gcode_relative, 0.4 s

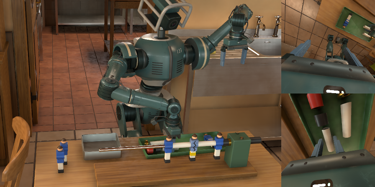R 442 -130 21, 1 0 -100, -99 16 -1, 34. L 345 234 372, 0 0 -100, 0 -100 0, 110. Base. Camera 1870 -972 984, -83 39 -39, 41 91 5

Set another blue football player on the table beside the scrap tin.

T1 G91 G1 X4.1 Y-2.6 Z72.9 A0.0 B-0.1 C-0.2 S47.7
